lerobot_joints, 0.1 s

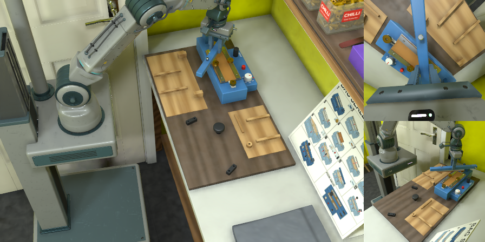R joints 4 37 36 89 -24 61 -16, 583 187 158, 1 0 -100, -81 59 -1, 24. Torso joints 467. Camera 217 -1179 1383, 11 64 -76, 98 -17 0
{"j1.pos": 4.4, "j2.pos": 37.4, "j3.pos": 35.7, "j4.pos": 89.4, "j5.pos": -24.2, "j6.pos": 60.8, "j7.pos": -16.3, "grip.pos": 21, "t1.pos": 467.4}

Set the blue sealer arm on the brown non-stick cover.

{"j1.pos": 7.4, "j2.pos": 40.7, "j3.pos": 41.1, "j4.pos": 86.6, "j5.pos": -28.9, "j6.pos": 63.3, "j7.pos": -33.3, "grip.pos": 0, "t1.pos": 467.2}
